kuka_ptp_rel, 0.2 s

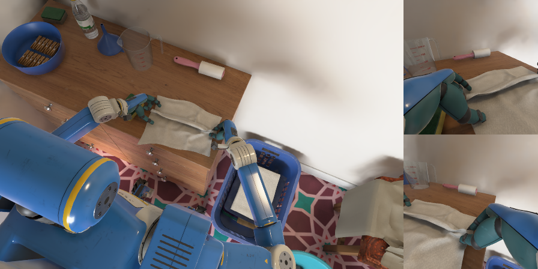R joints 10 56 -22 123 54 -49 52, 495 -149 813, -2 59 -81, 100 7 2, 0, tips 19 33 125, 17 47 124, 6 45 63. L joints 3 34 -19 133 30 -68 59, 467 95 817, 6 -58 -81, -100 -9 -1, 41, tips 15 -10 125, 15 -87 126, 7 -44 71. Torso joints 526. Base. Camera 104 -253 1791, 34 14 -93, 41 -91 2

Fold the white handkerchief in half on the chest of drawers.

L: PTP_REL {A1 -0.30, A2 0.13, A3 0.13, A4 1.22, A5 -0.11, A6 -0.80, A7 0.48}
L: GRIP(56.7)
L: SET_thumb({thumb_x 0.6, thumb_y -1.6, thumb_z 0.2})
L: SET_index({index_x -0.3, index_y 4.3, index_z 0.8})
L: SET_middle({middle_x 0.0, middle_y 0.0, middle_z 1.8})
